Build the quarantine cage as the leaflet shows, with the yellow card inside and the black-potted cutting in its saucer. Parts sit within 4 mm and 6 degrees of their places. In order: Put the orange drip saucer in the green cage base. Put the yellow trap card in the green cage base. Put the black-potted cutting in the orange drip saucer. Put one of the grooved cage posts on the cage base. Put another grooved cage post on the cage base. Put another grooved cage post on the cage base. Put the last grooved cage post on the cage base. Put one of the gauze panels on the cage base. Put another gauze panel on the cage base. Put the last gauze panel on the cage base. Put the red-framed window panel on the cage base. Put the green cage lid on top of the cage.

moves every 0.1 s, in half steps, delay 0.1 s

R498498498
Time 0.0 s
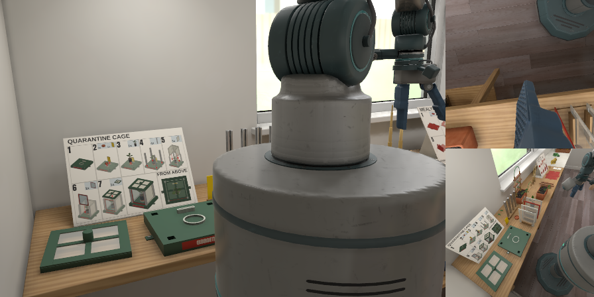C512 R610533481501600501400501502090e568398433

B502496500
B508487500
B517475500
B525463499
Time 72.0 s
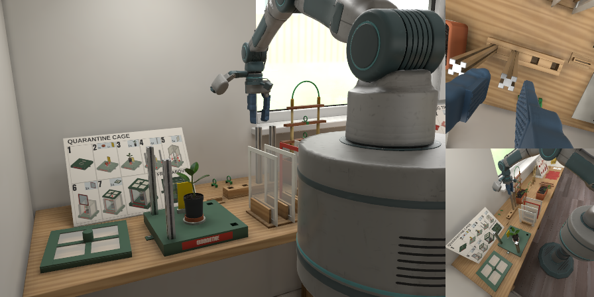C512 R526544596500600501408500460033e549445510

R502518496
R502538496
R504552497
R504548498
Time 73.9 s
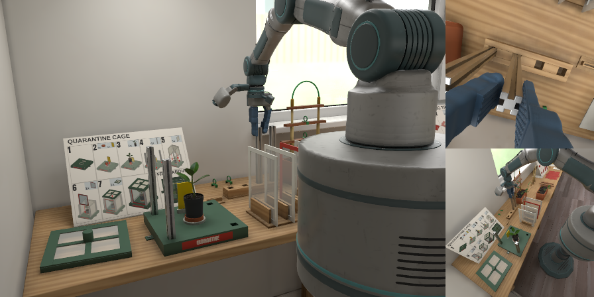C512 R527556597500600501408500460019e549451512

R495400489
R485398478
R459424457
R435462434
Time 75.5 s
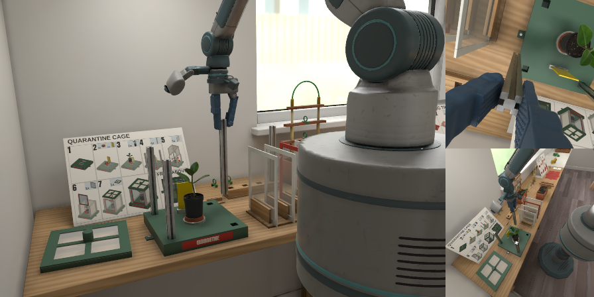C512 R493540537499600502408500461019e533413478

R520504384
R520506384498500500500
R520508388498496500500
R518512397
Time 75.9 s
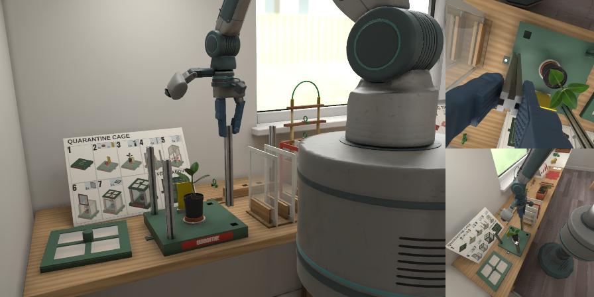C512 R497542514499600502408500461019e535404467

R512526433
R508536471
R503528494
hold
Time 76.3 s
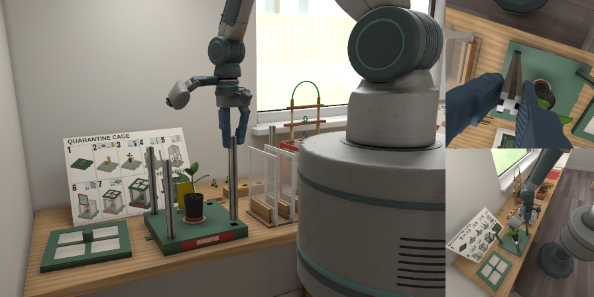C512 R499548502499600501408500460019e534402463

hold
hold
hold
R502498496
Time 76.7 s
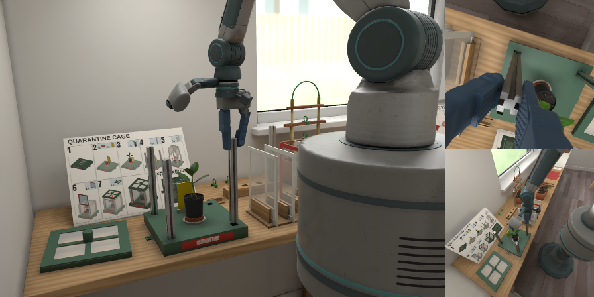C512 R499548502499600501408500460019e533403464

R503500492
R503500490
R503500494
R502502496
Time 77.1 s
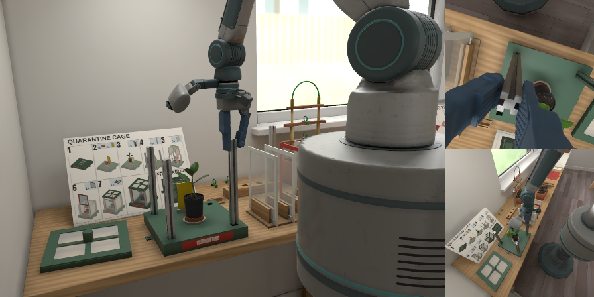C512 R499549501499600501408500460019e533403464

R502506498
R502508498
R502508498
R502508498
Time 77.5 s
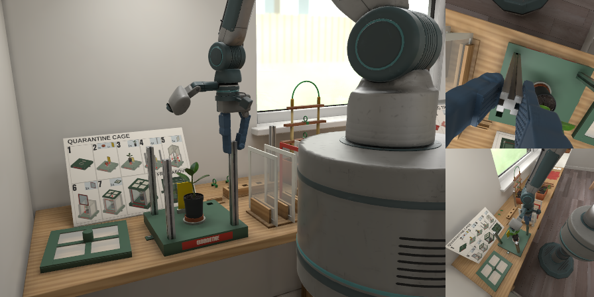C512 R499550501499600501408500460019e532404465

R502510498
R502510498
R502508498
R502508498
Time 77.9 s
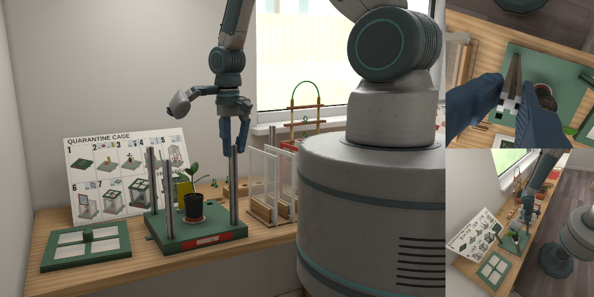C512 R499553501499600501408500460019e531405466

R502508498
R502510498
R502508498
R502508496
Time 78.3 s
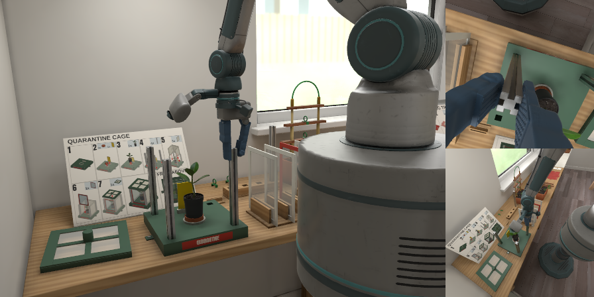C512 R499556501499600501408500460019e530407467

R502508496
R502506496
R502502498
hold
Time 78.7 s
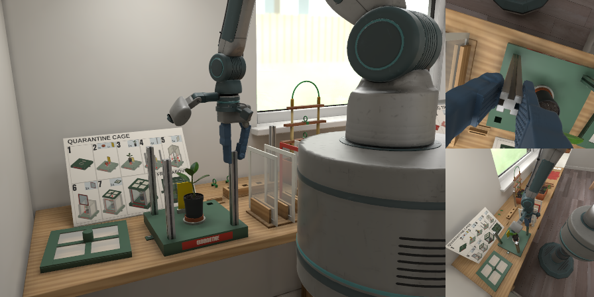C512 R499557501499600501408500460019e529408468

hold
R502500498500500500514
hold
hold
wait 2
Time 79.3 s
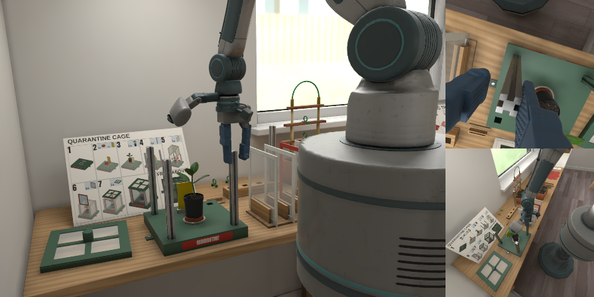C512 R499558501499600501408500460033e528408469

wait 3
R498496496
R495490495
R495474495
R498452498
